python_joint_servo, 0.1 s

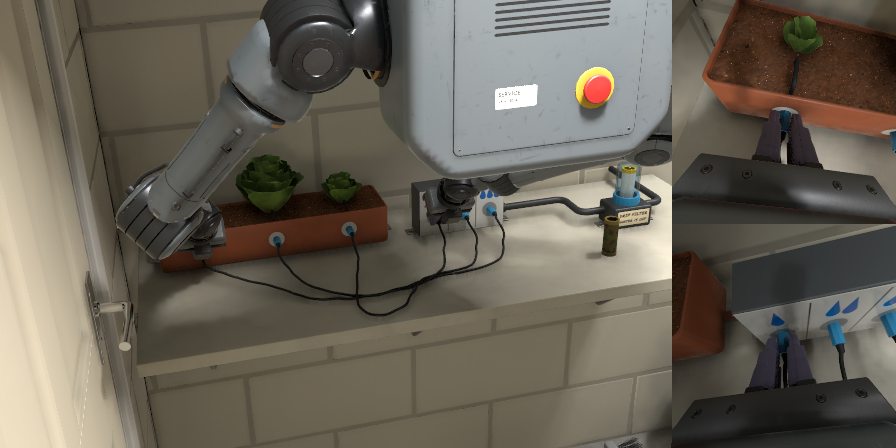R joints 36 24 -72 74 2 -49 -108, 621 -117 55, 71 0 -70, -1 -100 0, 14. L joints 18 40 -34 71 -13 -24 -125, 626 398 56, 72 0 -69, 1 -100 0, 14. Torso joints 769. Base. Camera -895 410 785, 89 -18 -42, -22 -97 -5
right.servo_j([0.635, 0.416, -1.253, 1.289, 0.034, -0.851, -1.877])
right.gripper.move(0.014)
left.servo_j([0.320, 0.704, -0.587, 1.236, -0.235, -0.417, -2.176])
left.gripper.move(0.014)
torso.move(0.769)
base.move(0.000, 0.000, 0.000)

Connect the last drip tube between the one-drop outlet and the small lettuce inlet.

right.servo_j([0.636, 0.419, -1.249, 1.296, 0.029, -0.856, -1.876])
right.gripper.move(0.038)
left.servo_j([0.319, 0.708, -0.586, 1.243, -0.234, -0.418, -2.174])
left.gripper.move(0.038)
